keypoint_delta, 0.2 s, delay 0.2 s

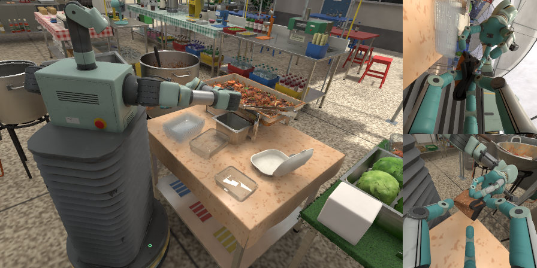R -211 601 1204, -89 45 8, 27 39 88, 70, tips 0 -42 147, 37 21 146, -37 22 147. L -280 622 1223, 69 -12 -72, 43 -73 53, 7, tips 0 9 146, 17 -11 147, -6 -1 147. Camera 1449, 3 56 83, 100 -5 0

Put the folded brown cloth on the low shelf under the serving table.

R473521496496490509494488500t500501500i498499500m502499500 L500500500497505496503495504t500489494i485510493m515506491
